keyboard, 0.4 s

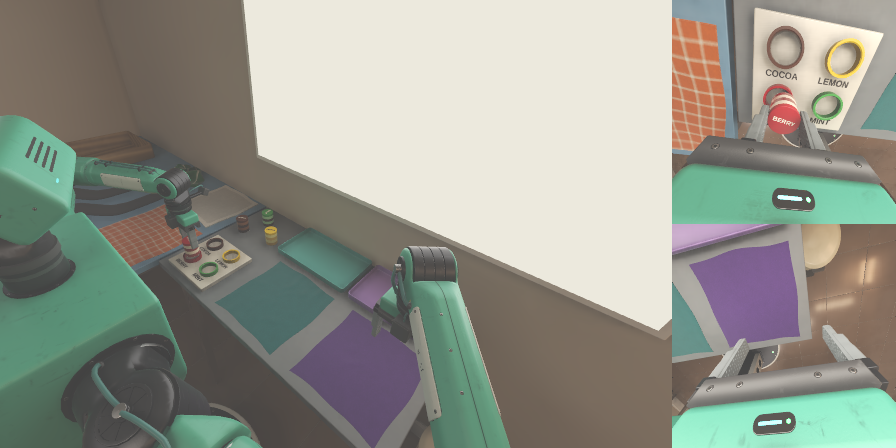R 158 528 344, 0 100 0, 76 0 -65, 110. L -437 633 770, 1 100 0, 76 0 -65, 43. Base. Camera 725, 3 57 82, 100 -5 0

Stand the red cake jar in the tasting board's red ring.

L> a8 f5 w3 x6
